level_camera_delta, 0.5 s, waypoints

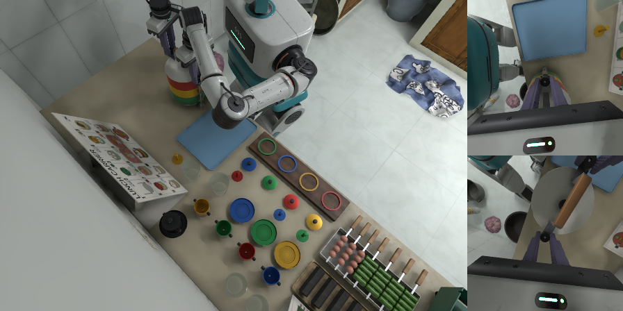R -217 860 837, 0 100 0, -49 0 -87, 25. L -100 860 704, 0 100 0, -69 0 -72, 25. Base. Camera 1045, 3 91 41, 100 -4 0

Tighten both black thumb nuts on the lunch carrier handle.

R500500500500477500515 L500500500500475500515 B500500500
